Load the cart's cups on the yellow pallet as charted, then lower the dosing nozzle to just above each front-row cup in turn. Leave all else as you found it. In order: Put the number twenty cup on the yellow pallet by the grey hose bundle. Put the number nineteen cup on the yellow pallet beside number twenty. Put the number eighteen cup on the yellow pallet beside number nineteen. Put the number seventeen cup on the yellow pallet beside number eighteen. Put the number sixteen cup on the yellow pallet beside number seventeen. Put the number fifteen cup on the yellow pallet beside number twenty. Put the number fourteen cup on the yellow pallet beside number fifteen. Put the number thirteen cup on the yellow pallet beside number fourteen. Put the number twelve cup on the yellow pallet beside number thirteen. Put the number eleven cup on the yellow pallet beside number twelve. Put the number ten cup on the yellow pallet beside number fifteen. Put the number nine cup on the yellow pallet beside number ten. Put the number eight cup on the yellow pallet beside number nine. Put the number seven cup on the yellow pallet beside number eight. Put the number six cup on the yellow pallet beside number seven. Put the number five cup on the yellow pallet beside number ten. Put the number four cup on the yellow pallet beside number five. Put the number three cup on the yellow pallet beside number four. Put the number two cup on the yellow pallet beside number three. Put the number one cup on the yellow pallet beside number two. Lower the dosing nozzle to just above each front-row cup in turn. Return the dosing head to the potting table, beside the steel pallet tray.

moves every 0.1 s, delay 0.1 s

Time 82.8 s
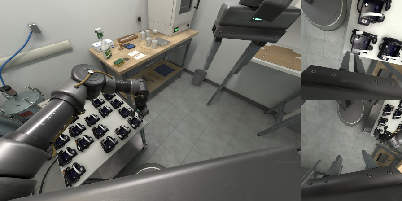C552 R545540309500600500404500527062e604473280 L479665341494600494430500571014e441560319 E491551

L486514485
L489519489
L494523495
L498525498
L500523500e504523496
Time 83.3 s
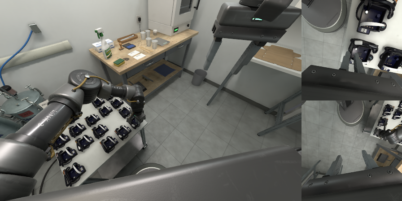C552 R545540309500600500404500527062e604473280 L474674336494600493429500570014e435565319 E491551

L500520500501500501486e502521495
L500512500e502512497
hold
hold
L500500500
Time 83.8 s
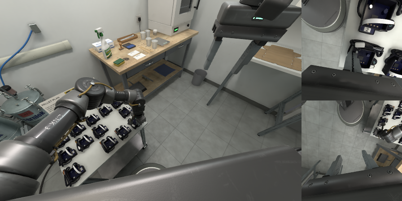C552 R545540309500600500404500527062e604473280 L474680336493600494429499570002e437572317 E491551

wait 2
L499487500
L499473500
L500454500
L500441499e487456506
L500432500e487449504
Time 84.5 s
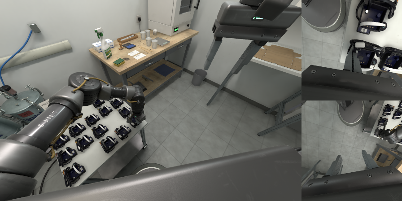C552 R545540309500600500404500527062e604473280 L474670336494600495429499571002e434565319 E491551

L500428500499500500500e488447502
L499430498e489449499
L497433496499501500500e489449496
L496444494499505500500e493451494
L495453491499511500500e494454492
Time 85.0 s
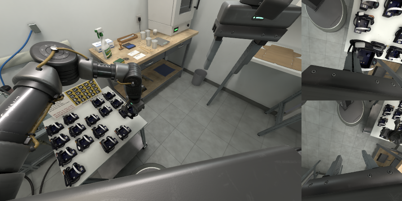C552 R545540309500600500404500528062e604473280 L474636335494600495429499571002e427540319 E491551

L492452487500518500500e491453489
L488448484500524500500e486453485
L486444481499528500500e483451481
L485444478499529500500
L486446478499528500500
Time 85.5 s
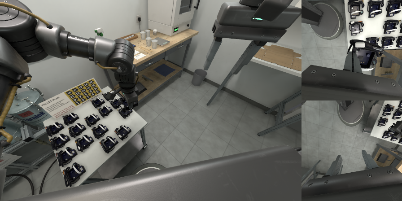C552 R545540309500600500404500527062e604473280 L469611329493600497456500590002e421516313 E490551

L487451481500526501500
L490462485500520501500
L493474490499514500500
L497487495499507500500
L499495499
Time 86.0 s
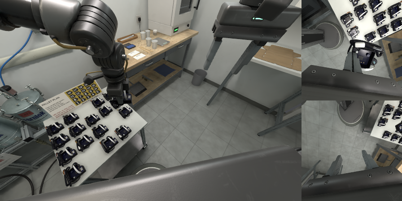C552 R545540309500600500404500527062e604473280 L463589321492600500494500600002e413499303 E491551

hold
hold
hold
B500500501
B500500506
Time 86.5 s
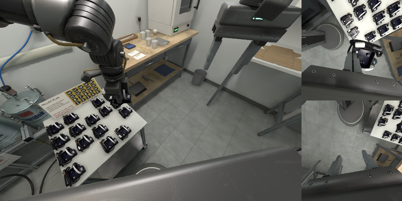C552 R545540309500600500404500527062e604473280 L463588320491600499496500600002e413498302 E491551

B500500513
B500500521
B500500528
R498500500 L498500499 B500500535
B500500541
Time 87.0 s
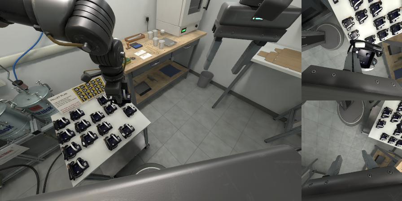C552 R545540309500600500404500527062e604473279 L463588320491600499496500600002e414498304 E490551

B500500547
B500500552
B500500558
B500500562
R499499500 B500500567
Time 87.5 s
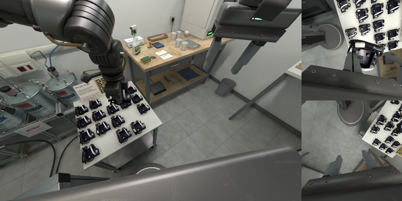C552 R545540309500600500404500527062e605473278 L463588320491600499496500600002e415498304 E490551

B500500571
B500500575
B500500578
R499500499 B500500580
L499500499 B500500582
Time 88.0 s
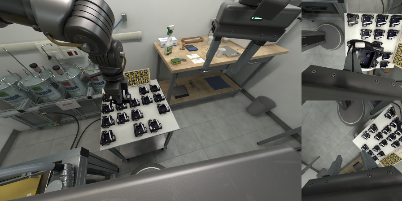C552 R545540309500600500404500528062e605473277 L463588320492600499496500600002e415498305 E491551

B500500582
B500500582
L500499500 B500500583
B500500583
B500500580
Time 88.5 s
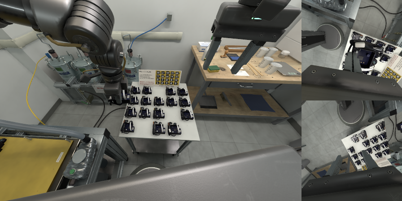C552 R545540309500600500404500527062e605473277 L463588320492600499496500600002e415498305 E491551

B500500578
B500500576
B500500574
B500500569
B500500565
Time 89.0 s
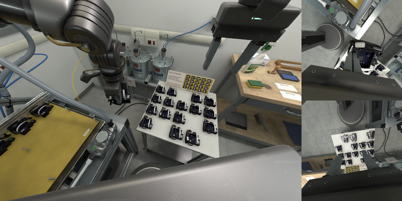C552 R545540309500600500404500527062e605473277 L463588320492600499496500600002e415498305 E491551

B500500561
B500500556
B500500550
B500500544
B500500538
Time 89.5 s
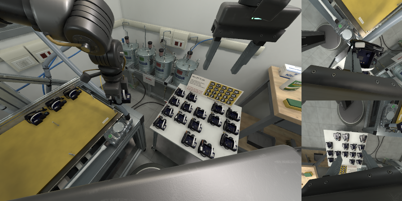C552 R545540309500600500404501527062e605473278 L463588320492600499496500600002e414498304 E491551

R501500499 L501500500 B500500530
B500500524
R502500500 B500500518
R502500500 L502499500 B500500511
hold
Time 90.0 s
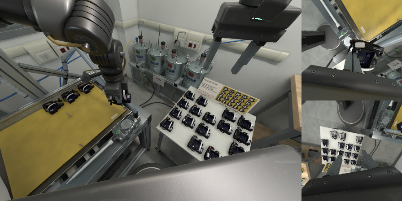C552 R545540309500600500404501527062e604473280 L463588320492600500496500600002e413498303 E491551

hold
L500498498500501500500 B500500500
L497492492500504500500e498488491
L492484485500508500500e494477481
L481476477500512500500e481473473
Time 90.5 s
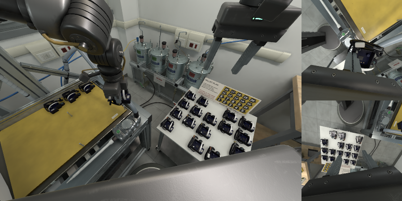C552 R545540309500600500404500527062e604473280 L462586318491600500499500600002e412497301 E490551

L469475473500515500500e467478470
L453484479500516500500e454490471
L441498490500514500500e447502474
L434509500500510500500e444513477
L432515505499508501500e447517478
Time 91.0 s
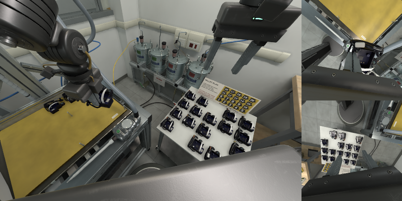C552 R545540309500600500404500527062e604473281 L441579310492600502524500597002e394489288 E490551

L432518506500507501500e455513473
L432518506500507501500e457514471
L433516506501506501500e458519472
L432516507501506501500e460524474
L431517507501506501500e464525474
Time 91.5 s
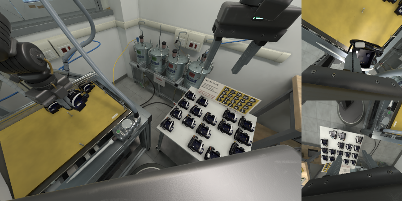C552 R545540309500600500404500528062e604473280 L408588313493600503535500594002e370498275 E490551

L431518507500507501500e467525474
L432518507500506501500e472524475
L432517507501506501500e476523477
L431517507501506501500e478526480
L431517507501507501500
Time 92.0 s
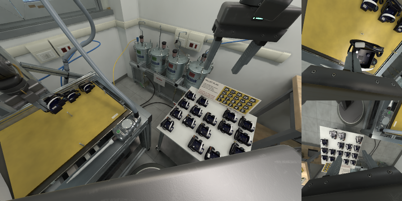C552 R545540309500600500404500528062e604473280 L374597316493600504546500589002e354510262 E491551

L431518507500507501500
L431517508500506501500
L432517508501506502500
L431516507501506502500
L431516507501506501500e498521512
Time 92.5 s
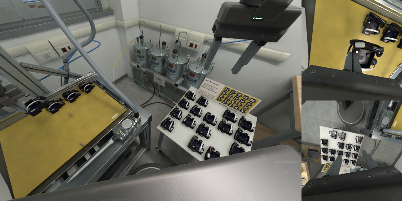C552 R545540309500600500404500527062e604473280 L340606320494600504556500583002e348521258 E491551

L432517508501506501500e501525520
L437523507501506501500e505529529
L445530507501506502500e509534534
L462542505e509542530
L480553504e507547521
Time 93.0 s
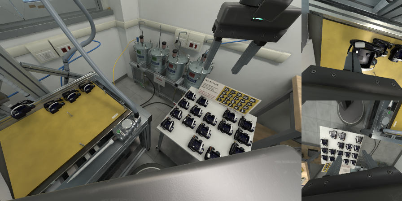C552 R545540309500600500404500527062e604473280 L309618323494600505564500577002e349534269 E491551

L492554501500500501500e506541513
L497547501
L500533501
L501520502
L501509501
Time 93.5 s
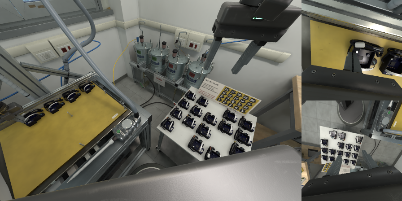C552 R545540309500600500404500527062e604473280 L306641323493600505565500576002e352552276 E491551

hold
hold
hold
L499501500
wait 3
L500501500500500500514
L500501500500500500512
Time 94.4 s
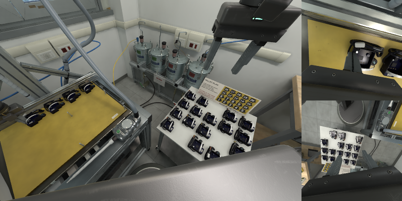C552 R545540309500600500404500527062e604473280 L306642323493600505565500576002e352554277 E491551

hold
hold
L500499500
L500491501
L500480501
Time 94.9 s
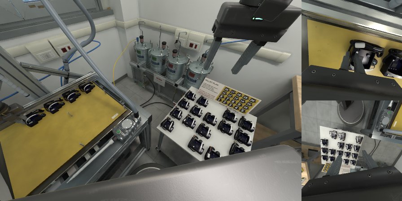C552 R545540309500600500404500527062e604473280 L306642323493600505565500576014e352554277 E491551

L501462501500501500500
L503446500
L514443500500499500500
L528451499500497500500
L546466499500495499500
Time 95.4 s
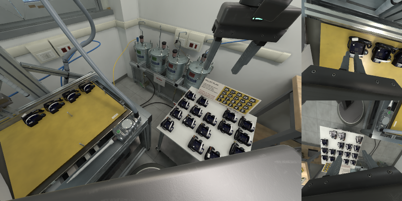C552 R545540309500600500404500527062e604473280 L309620324493600506564500577014e350541273 E491551

L561479499500493499500e490479472
L570487499500492500500e494481479
L575490499499492500500e499483489
L576491499499492499500e504482499
L576491499500492499500e508481507
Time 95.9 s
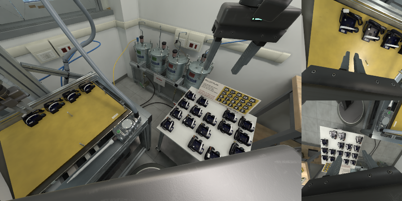C552 R545540309500600500404501527062e604473280 L341611323492600505555500584014e346531261 E491551

L575491498500492499500e512478513
L575491498499492498500e516478520
L575491498499492498500e519481526
L575491499499492499500e525477530
L575491498499491499500e532474534
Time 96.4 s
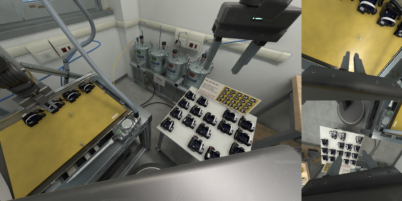C552 R545540309500600500404501528062e604473280 L377605322491600505543500590014e352520268 E491551

L575489498499491499500e536475535
L575487498499492499500e539479536
L575487498499493499500e542481536
L574487498499492499500e547482535
L575485498499492499500e552481533
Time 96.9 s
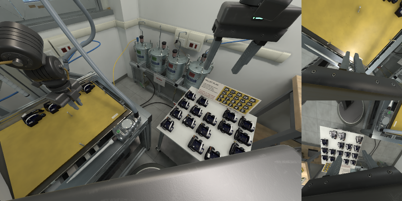C552 R545540309500600500404500528062e604473280 L414599321491600503530500595014e371509285 E490551

L575484498500492499500e555482530
L575484498500492499500e557484526
L571485498499493499500e557487521
L566486498499493499500e555489516
L552488499500494499500e544491511
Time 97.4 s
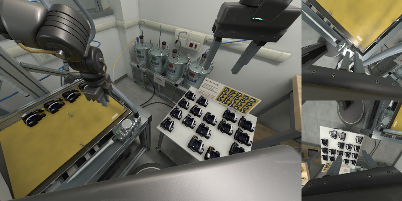C552 R545540309500600500404500527062e604473280 L450591320491600502517500599014e399500299 E491551

L537492499500496499500
L519496499
L507499499
hold
hold
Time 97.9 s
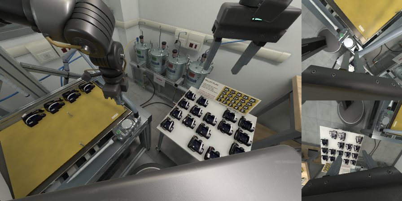C552 R545540309500600500404500527062e604473280 L463589320491600501512500599014e413497302 E490551

hold
B500500499
B500500494
B500500486
B500500476
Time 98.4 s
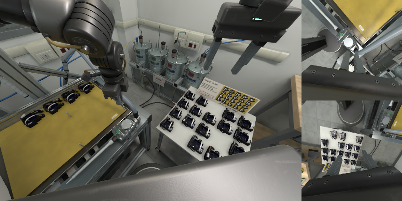C552 R545540309500600500404500527062e604473281 L463589320492600501512500599014e413497302 E491551

B500500468
L502499500 B500500461
R502500499 B500500454
L501500500 B500500447
B500500441
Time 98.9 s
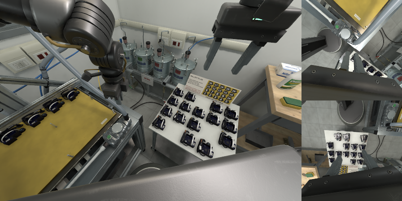C552 R545540309500600500404500527062e603473282 L463588320492600501512500599014e411497300 E491551

B500500435
B500500431
L501499500 B500500426
B500500423
R501500499 B500500421
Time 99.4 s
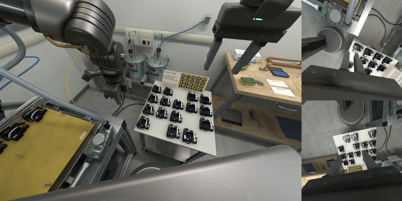C552 R545540309500600500404500527062e602473283 L463589320492600501512500599014e411497299 E491551

B500500420
B500500419
B500500419
B500500420
B500500422
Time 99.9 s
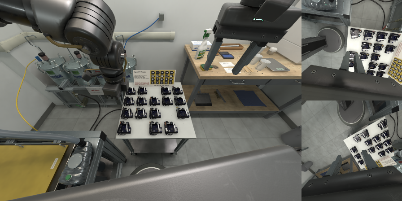C552 R545540309500600500404500527062e602473283 L463588320492600501512500599014e411497299 E491551

B500500426
B500500430
B500500434
B500500439
B500500445
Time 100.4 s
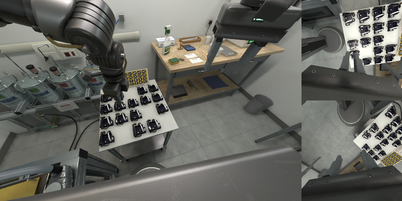C552 R545540309500600500404500527062e603473283 L463588320491600501512500599014e411497300 E490551

B500500451
R499500500 L499500500 B500500459
B500500467
B500500475
R498499500 B500500483
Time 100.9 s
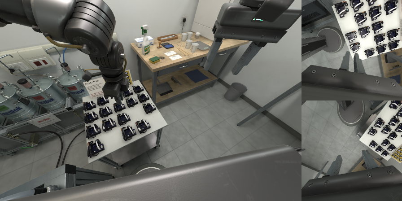C552 R545540309500600500404500527062e603473281 L463588320491600501512500599014e412497301 E490551

L498500499 B500500492
hold
R499500500
hold
hold
